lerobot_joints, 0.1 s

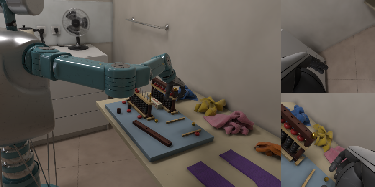R joints 94 85 -86 98 65 -59 44, 513 -533 947, 0 1 -100, 91 -40 0, 21, tips 16 22 107, 17 73 108, 6 43 74. L joints -24 45 20 144 39 -80 26, 317 345 825, -14 -1 -99, -99 0 14, 96, tips 15 12 123, 21 -106 124, 4 -106 125. Torso joints 259. Base. Camera -330 -959 1385, 74 54 -40, 61 -79 4
{"right_j1.pos": 93.6, "right_j2.pos": 85.2, "right_j3.pos": -86.4, "right_j4.pos": 97.8, "right_j5.pos": 64.8, "right_j6.pos": -58.9, "right_j7.pos": 43.9, "right_grip.pos": 22, "right_thumb_x.pos": 16.4, "right_thumb_y.pos": 21.8, "right_thumb_z.pos": 106.7, "right_index_x.pos": 16.5, "right_index_y.pos": 72.5, "right_index_z.pos": 107.7, "right_middle_x.pos": 6.3, "right_middle_y.pos": 43.3, "right_middle_z.pos": 73.9, "left_j1.pos": -24.4, "left_j2.pos": 45.1, "left_j3.pos": 20.4, "left_j4.pos": 143.6, "left_j5.pos": 38.6, "left_j6.pos": -80.0, "left_j7.pos": 25.7, "left_grip.pos": 100, "left_thumb_x.pos": 15.1, "left_thumb_y.pos": 12.0, "left_thumb_z.pos": 123.1, "left_index_x.pos": 21.2, "left_index_y.pos": -105.6, "left_index_z.pos": 124.2, "left_middle_x.pos": 4.1, "left_middle_y.pos": -106.2, "left_middle_z.pos": 125.3, "t1.pos": 259.0, "forward.pos": 0.0, "left.pos": 0.0, "turn_left.pos": 0.0}

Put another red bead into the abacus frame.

{"right_j1.pos": 90.7, "right_j2.pos": 86.2, "right_j3.pos": -86.6, "right_j4.pos": 88.0, "right_j5.pos": 70.4, "right_j6.pos": -51.8, "right_j7.pos": 33.3, "right_grip.pos": 22, "right_thumb_x.pos": 16.5, "right_thumb_y.pos": 21.4, "right_thumb_z.pos": 107.0, "right_index_x.pos": 16.5, "right_index_y.pos": 71.7, "right_index_z.pos": 107.6, "right_middle_x.pos": 6.3, "right_middle_y.pos": 43.7, "right_middle_z.pos": 73.6, "left_j1.pos": -24.4, "left_j2.pos": 45.2, "left_j3.pos": 20.3, "left_j4.pos": 143.6, "left_j5.pos": 38.5, "left_j6.pos": -80.0, "left_j7.pos": 25.8, "left_grip.pos": 100, "left_thumb_x.pos": 15.1, "left_thumb_y.pos": 12.0, "left_thumb_z.pos": 123.1, "left_index_x.pos": 21.2, "left_index_y.pos": -105.6, "left_index_z.pos": 124.2, "left_middle_x.pos": 4.1, "left_middle_y.pos": -106.2, "left_middle_z.pos": 125.3, "t1.pos": 259.0, "forward.pos": 0.0, "left.pos": 0.0, "turn_left.pos": 0.0}
